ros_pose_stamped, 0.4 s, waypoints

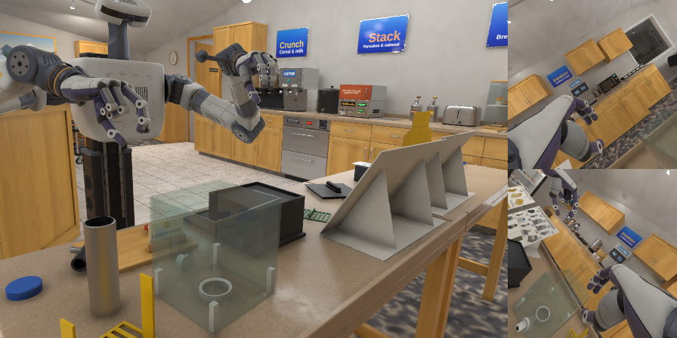R 656 -243 1087, 49 21 -85, 68 51 52, 34, tips 15 22 124, 24 71 125, 6 72 125, -10 40 66, -22 39 60. L 705 48 1172, 61 -22 -76, -75 15 -64, 35, tips 15 -22 125, 24 -72 125, 6 -72 125, -10 -40 66, -22 -39 60. Camera 1266 -516 1174, -70 68 -23, 69 72 4
right_pose: {position: {x: 0.6563, y: -0.2425, z: 1.0874}, orientation: {x: 0.444, y: 0.852, z: 0.216, w: 0.173}}
right_gripper: {position: 0.0344}
right_thumb: {thumb_x: 0.0152, thumb_y: 0.0221, thumb_z: 0.1241}
right_index: {index_x: 0.0236, index_y: 0.0712, index_z: 0.1251}
right_middle: {middle_x: 0.0060, middle_y: 0.0717, middle_z: 0.1249}
right_ring: {ring_x: -0.0097, ring_y: 0.0403, ring_z: 0.0660}
right_little: {little_x: -0.0217, little_y: 0.0391, little_z: 0.0595}
left_pose: {position: {x: 0.7048, y: 0.0478, z: 1.1721}, orientation: {x: -0.581, y: 0.737, z: -0.293, w: 0.181}}
left_gripper: {position: 0.0348}
left_thumb: {thumb_x: 0.0151, thumb_y: -0.0219, thumb_z: 0.1245}
left_index: {index_x: 0.0236, index_y: -0.0716, index_z: 0.1252}
left_middle: {middle_x: 0.0060, middle_y: -0.0716, middle_z: 0.1253}
left_ring: {ring_x: -0.0097, ring_y: -0.0402, ring_z: 0.0665}
left_little: {little_x: -0.0215, little_y: -0.0390, little_z: 0.0599}

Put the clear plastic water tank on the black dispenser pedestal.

right_pose: {position: {x: 0.6948, y: -0.2401, z: 1.0722}, orientation: {x: 0.291, y: 0.913, z: 0.129, w: 0.255}}
right_gripper: {position: 0.0348}
right_thumb: {thumb_x: 0.0153, thumb_y: 0.0218, thumb_z: 0.1241}
right_index: {index_x: 0.0236, index_y: 0.0714, index_z: 0.1252}
right_middle: {middle_x: 0.0060, middle_y: 0.0719, middle_z: 0.1249}
right_ring: {ring_x: -0.0098, ring_y: 0.0402, ring_z: 0.0667}
right_little: {little_x: -0.0215, little_y: 0.0391, little_z: 0.0589}
left_pose: {position: {x: 0.7181, y: -0.0057, z: 1.1278}, orientation: {x: -0.429, y: 0.846, z: -0.180, w: 0.261}}
left_gripper: {position: 0.0351}
left_thumb: {thumb_x: 0.0151, thumb_y: -0.0216, thumb_z: 0.1245}
left_index: {index_x: 0.0238, index_y: -0.0725, index_z: 0.1254}
left_middle: {middle_x: 0.0068, middle_y: -0.0720, middle_z: 0.1254}
left_ring: {ring_x: -0.0098, ring_y: -0.0409, ring_z: 0.0661}
left_little: {little_x: -0.0205, little_y: -0.0391, little_z: 0.0599}
